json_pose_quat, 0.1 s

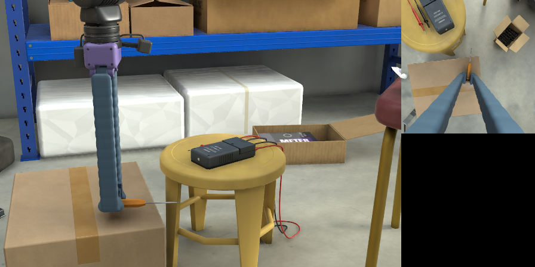R 905 -134 248, 0 0 -100, -52 85 0, 14. Camera 279 608 700, 47 -82 -32, -87 -49 0
{"arm": {"position": [0.905, -0.134, 0.248], "rotation": [0.001, 0.272, -0.962, 0.000], "gripper": 0.014}}

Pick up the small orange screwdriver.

{"arm": {"position": [0.905, -0.134, 0.249], "gripper": 0.012}}
